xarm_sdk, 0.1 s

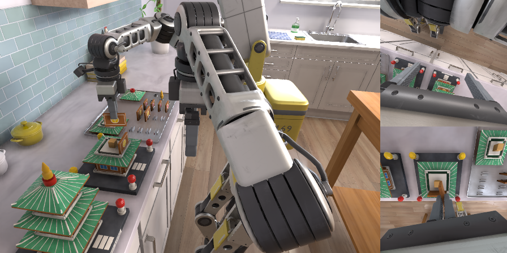R 441 16 1121, 0 0 -100, 11 -99 0, 6. L 200 259 1233, 0 0 -100, 0 100 0, 110. Base. Camera 206 669 1516, -1 -84 -55, -100 -2 4
right.set_servo_cartesian([440.6, 16.3, 1120.8, 179.8, 0.3, 6.1])
right.set_gripper_position(47)
left.set_servo_cartesian([199.7, 258.9, 1232.8, -180.0, 0.2, -179.9])
left.set_gripper_position(850)
base.move(0.0, 0.0, 0.0)

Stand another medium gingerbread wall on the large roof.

right.set_servo_cartesian([454.2, 67.0, 1117.8, 179.9, -0.2, -5.4])
right.set_gripper_position(54)
left.set_servo_cartesian([199.7, 259.1, 1232.7, -179.9, 0.2, -179.9])
